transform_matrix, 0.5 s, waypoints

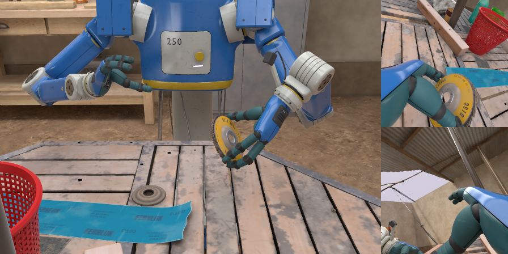R 507 -64 275, 21 98 -8, 74 -10 66, 96, tips 15 -27 114, 21 120 114, 4 122 116. L 574 135 159, -26 -81 -53, -91 2 41, 96, tips 14 18 121, 21 -106 124, 4 -107 125. Camera 1341 115 554, -90 -8 -43, -8 100 -1
right matrix: -0.640 0.740 0.207 0.507 0.197 -0.102 0.975 -0.064 0.743 0.665 -0.080 0.275; gripper: 0.096; thumb: 0.015 -0.027 0.114; index: 0.021 0.120 0.114; middle: 0.004 0.122 0.116
left matrix: 0.321 -0.911 -0.261 0.574 -0.591 0.023 -0.807 0.135 0.740 0.413 -0.531 0.159; gripper: 0.096; thumb: 0.014 0.018 0.121; index: 0.021 -0.106 0.124; middle: 0.004 -0.107 0.125

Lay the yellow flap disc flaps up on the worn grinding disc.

right matrix: -0.799 0.601 0.040 0.510 0.065 0.020 0.998 -0.038 0.599 0.799 -0.054 0.259; thumb: 0.015 -0.028 0.114; index: 0.021 0.121 0.115
left matrix: 0.472 -0.841 -0.264 0.551 -0.273 0.145 -0.951 0.097 0.838 0.521 -0.161 0.202; gripper: 0.095; thumb: 0.016 -0.001 0.126; index: 0.020 -0.094 0.128; middle: 0.004 -0.104 0.125
